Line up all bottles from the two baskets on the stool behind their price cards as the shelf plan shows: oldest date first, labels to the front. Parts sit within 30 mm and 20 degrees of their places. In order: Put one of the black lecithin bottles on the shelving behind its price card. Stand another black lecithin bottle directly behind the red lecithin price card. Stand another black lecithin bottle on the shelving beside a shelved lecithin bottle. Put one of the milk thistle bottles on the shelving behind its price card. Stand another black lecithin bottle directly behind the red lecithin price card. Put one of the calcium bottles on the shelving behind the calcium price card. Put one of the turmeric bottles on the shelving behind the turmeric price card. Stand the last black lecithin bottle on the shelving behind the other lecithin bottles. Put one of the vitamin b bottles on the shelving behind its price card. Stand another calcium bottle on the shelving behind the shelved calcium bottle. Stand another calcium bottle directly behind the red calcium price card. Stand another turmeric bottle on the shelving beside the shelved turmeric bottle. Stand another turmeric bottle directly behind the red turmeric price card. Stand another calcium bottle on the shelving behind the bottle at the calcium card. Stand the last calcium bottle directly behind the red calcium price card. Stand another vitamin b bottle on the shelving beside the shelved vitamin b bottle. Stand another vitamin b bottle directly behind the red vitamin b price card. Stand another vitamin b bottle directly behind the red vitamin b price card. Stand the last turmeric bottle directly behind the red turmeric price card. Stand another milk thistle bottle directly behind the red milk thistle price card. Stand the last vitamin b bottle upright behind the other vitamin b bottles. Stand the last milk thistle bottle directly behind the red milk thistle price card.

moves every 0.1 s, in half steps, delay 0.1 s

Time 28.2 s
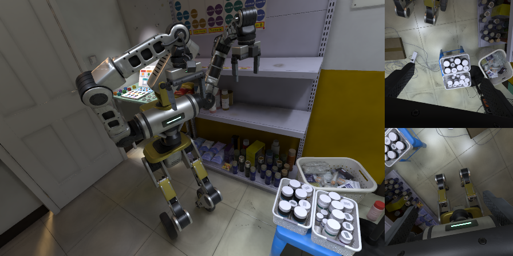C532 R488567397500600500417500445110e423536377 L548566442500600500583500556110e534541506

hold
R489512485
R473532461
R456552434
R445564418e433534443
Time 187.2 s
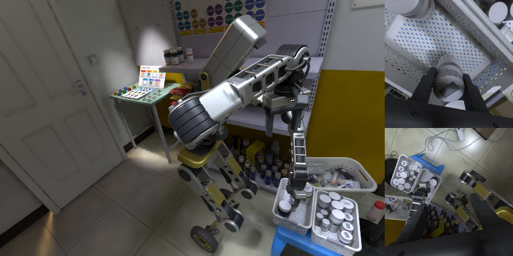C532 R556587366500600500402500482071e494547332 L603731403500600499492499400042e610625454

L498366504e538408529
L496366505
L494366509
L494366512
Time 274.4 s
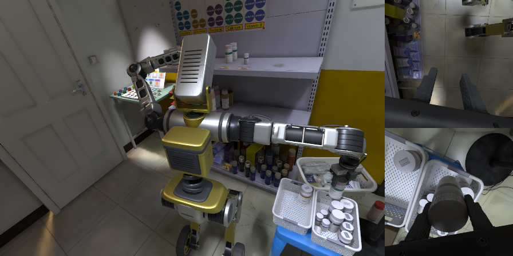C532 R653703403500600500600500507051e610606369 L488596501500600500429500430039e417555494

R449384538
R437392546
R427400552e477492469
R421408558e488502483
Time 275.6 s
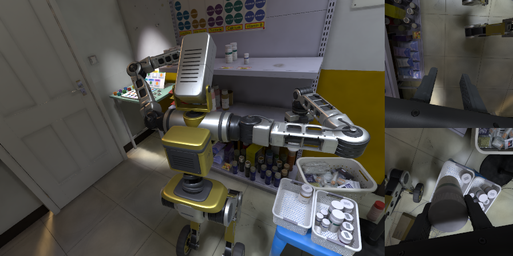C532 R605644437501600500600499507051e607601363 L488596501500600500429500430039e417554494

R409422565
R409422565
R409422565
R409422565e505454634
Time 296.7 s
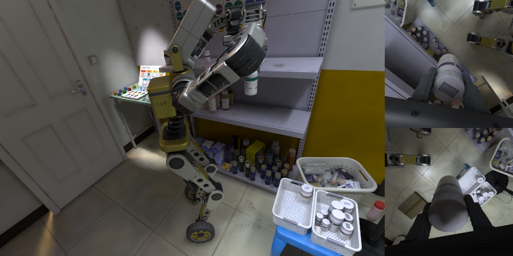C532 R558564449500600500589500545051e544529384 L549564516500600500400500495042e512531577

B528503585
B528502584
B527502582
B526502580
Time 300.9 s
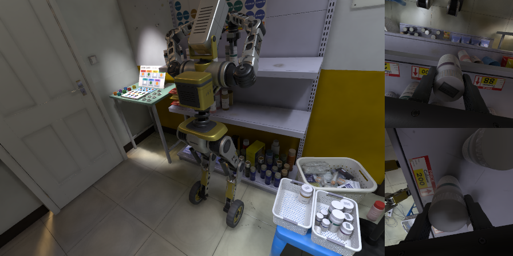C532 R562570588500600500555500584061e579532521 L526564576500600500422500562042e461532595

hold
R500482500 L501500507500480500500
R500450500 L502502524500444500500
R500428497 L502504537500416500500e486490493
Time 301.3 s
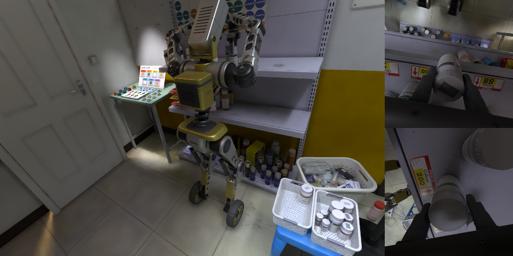C532 R562567589500600500555500584057e576531521 L527564577500600500416500554042e460531595

R502426490 L503504542500408500500e487488490
R507436471 L505504540502408499500e491490492
R515454446 L505504540502408499500e492492494
R526472422 L505504540500408500500e495490494
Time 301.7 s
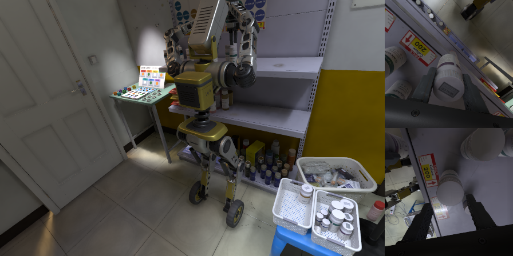C532 R563552584500600500555500584057e575526517 L527565586500600500401500489042e458529593

R531492405 L506502539500412500500e498490494
R532510394 L505502537500414500500e499490493
R532524388 L503504539500412500500
R532534388e579504394 L505504540501408502500
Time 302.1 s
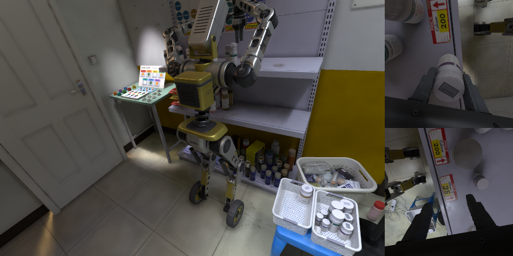C532 R570552564500600500555499584057e596522497 L528566595500600499429500430042e458527592

R534542390 L505504540501408502500
R532546394 L505504540502408499500
R528542405 L503504542502406499500e506490492
R520534427 L503504542500406500500e510488490
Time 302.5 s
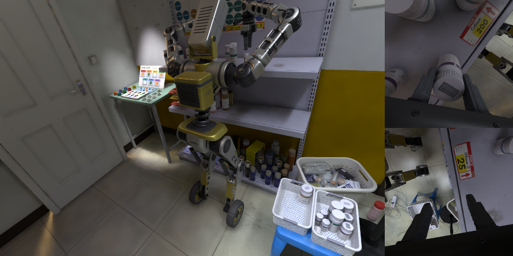C532 R576560544500600501555499584057e607525481 L528567602500600500481500402042e459526591

R510518461 L505504540500408500500e514488491
L503506542500408500500
L501506543500408500500
L503508542500410500500
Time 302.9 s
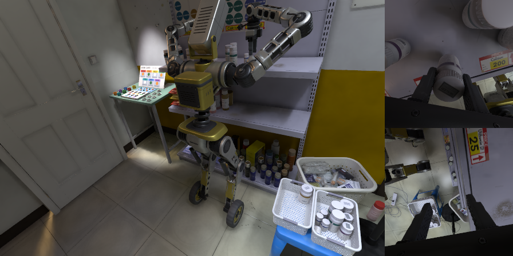C532 R579564534500600500555500584057e612528472 L529568612500600499555499417042e462524590

L506510542501412502500
L505516547501428502500e522512511
L504526556500462500500
L505534553
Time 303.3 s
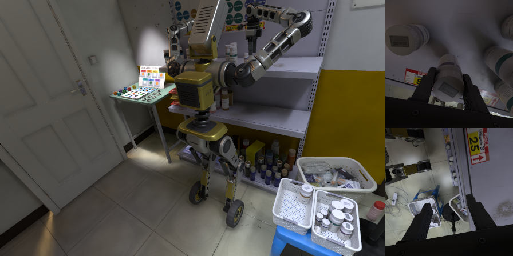C532 R579564534500600500555500584057e612528472 L530571622500600500592500460042e466526592

L504532533
L503524513
L500512503
hold
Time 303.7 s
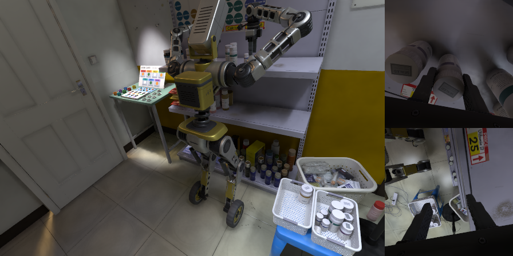C532 R579564534500600500555500584057e612528472 L530577628500600500592500461042e468529594

hold
L500502500500498500510
L500502500500498500507
hold
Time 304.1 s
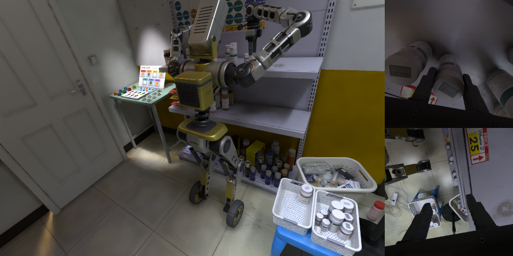C532 R579564534500600500555500584057e612528472 L530577628500600500592500462052e467529594

hold
L500498500
L499474498
L499442493501500502500
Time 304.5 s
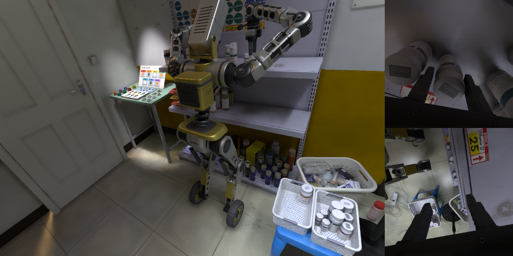C532 R579564534500600500555500584057e612528472 L530577628500600500592500462049e468529593

L499428477
L497432456
L493448431
L491468407
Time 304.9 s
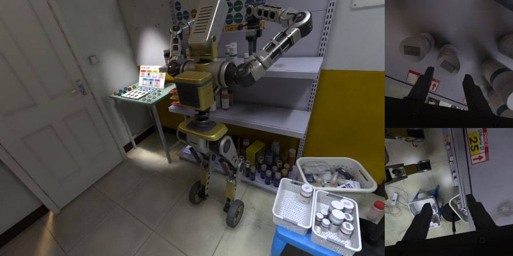C532 R579564534500600500555500584057e612528472 L530563622500600500592500462049e466523589

R500500500 L489490392e456472474
L489506385e458476475
L489514382e463480476
L489514382e471482477
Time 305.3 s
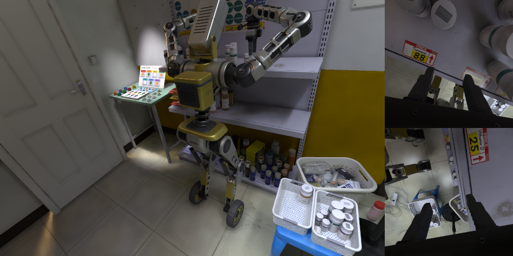C532 R579564534500600500555500584057e612528472 L528561599500600501592501462049e458518583

L491514391e482488484
L492514405e489498496
L495510440e496502501
hold
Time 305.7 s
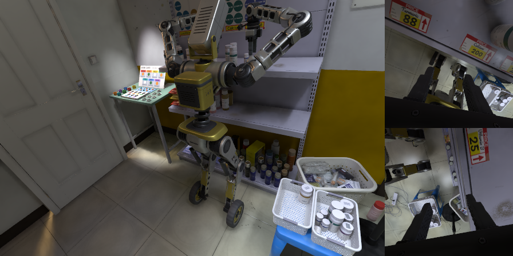C532 R579564534500600500555500584057e612528472 L527563579500600501592501462049e455516581

hold
L500500500
hold
B500500498
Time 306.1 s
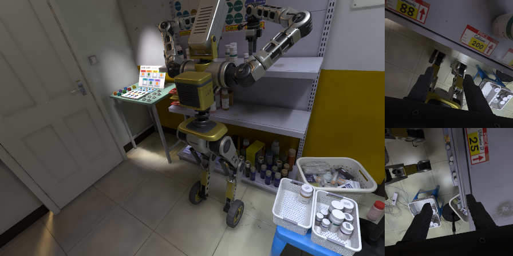C532 R579564534500600500555500584057e612528472 L526564576499600500592501462049e455516581

B499500493
B499500487
B499500481
B499500475
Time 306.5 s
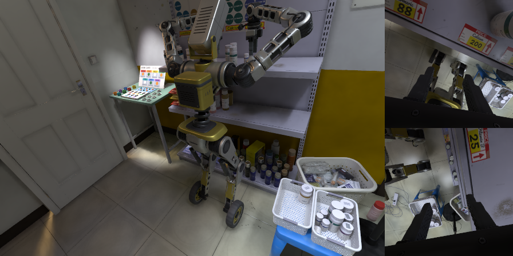C532 R580564532500600500557500582057e611528468 L528564575500600500591501459049e458516583

L503500500 B498500469
B498500463
R500500497 L501500499500502500500 B497500458
B497500453
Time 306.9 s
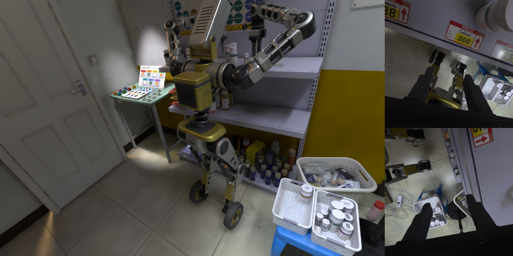C532 R584564523500600500565500576057e607528456 L537564571500600500587501450049e468516586

B497500448
B497500443
B496500439
B496501435
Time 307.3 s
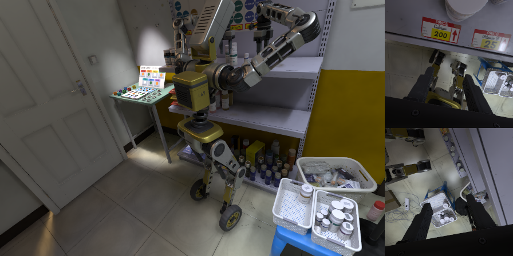C532 R587564508500600500576500565057e600528437 L549564563499600500577501436049e484516589

B496501431
R500500500 L500500500 B495500427
B495500424
B495500421
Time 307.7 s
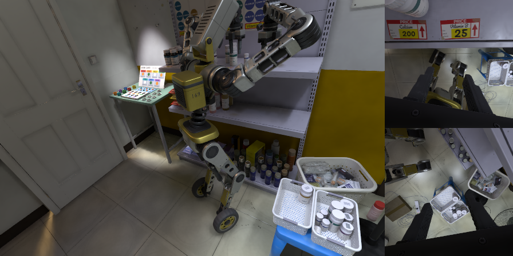C532 R588564488500600500588500547057e585528415 L562564550499600500562501422049e505516588

B495501419
R500500500500502500500 L500500500 B495500417
B495500415
B495500414
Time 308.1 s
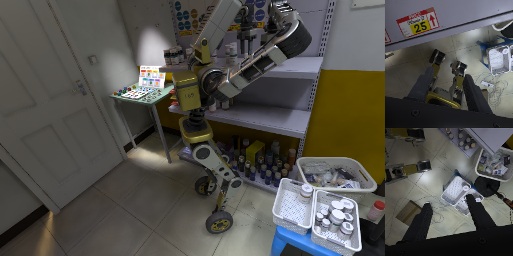C532 R584564465500600500597500524057e563528395 L573564531500600500541501409049e528516583

B495501414
B495501414
B494501413
B494500413
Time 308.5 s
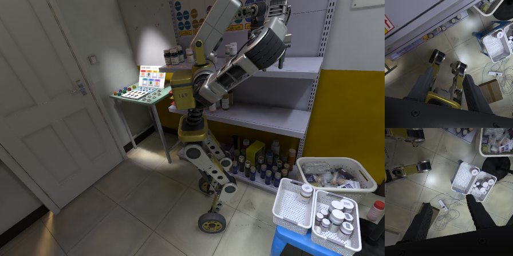C532 R574564443500600500600500498057e535528381 L580564510500600501517501401049e549516571

B495500415
B495500416
B495501418
B495501420
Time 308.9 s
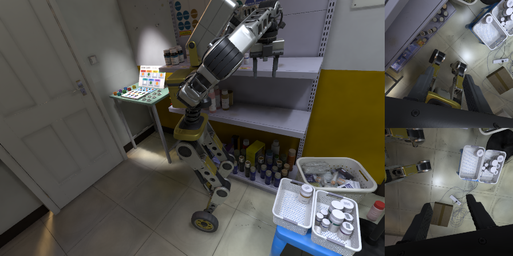C532 R558564424500600500596500473057e505528374 L582564487500600501491501400049e567516554

B496500423
B496500426
B496500429
B495500432
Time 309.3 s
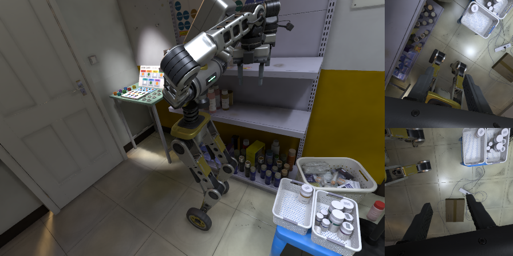C532 R540564411500600500588500452057e479528374 L578564467500600501469501405049e579516536

B496500436
B496500441
B497500446
R501500501 L501500501 B497500450
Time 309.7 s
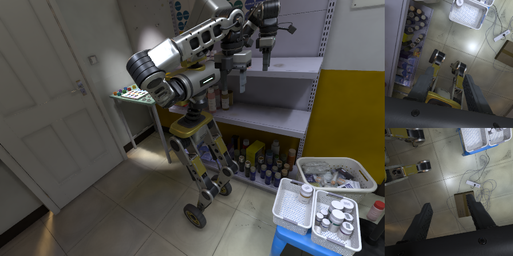C532 R526564404500600500578500438057e462528377 L572564453500600501453501412049e584516524

B497501455
B497501460
B498500466
B499500472
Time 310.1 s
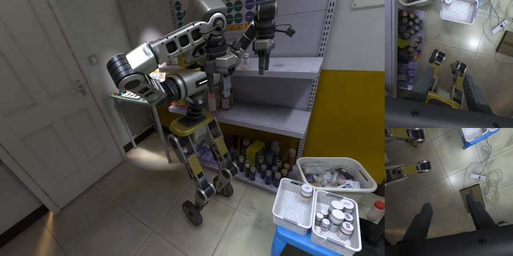C532 R514564401500600500569500428057e446528383 L566564443500600501442501419049e587516511

R501500498500498500500 B499500478
L502500501 B499500484
B499500490
B500500495
